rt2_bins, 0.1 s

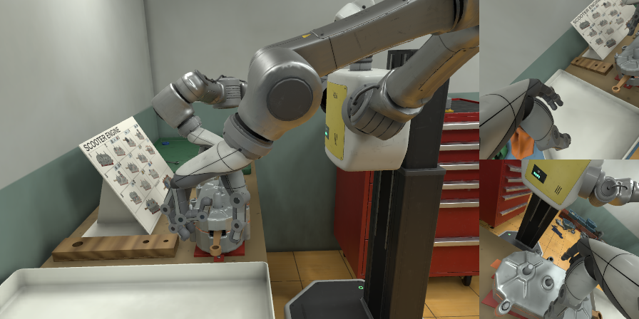R 475 199 931, 0 2 -100, -100 9 0, 74, tips 9 -10 133, 16 112 134, 7 47 82, -11 43 76. L 459 599 1002, 0 0 -100, -97 25 0, 58, tips 13 -14 134, 26 -88 135, 7 -88 135, -11 -44 71. Base. Camera 405 1033 1243, 2 -96 -30, -100 -1 -4

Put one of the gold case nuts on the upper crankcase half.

0 128 127 129 128 128 128 84 129 131 128 128 126 129 128 128 128 128 128 128 128 128 128 128 128 128 111 128 128 128 128 128 128 128 128 128 128 128 128 128 128 128
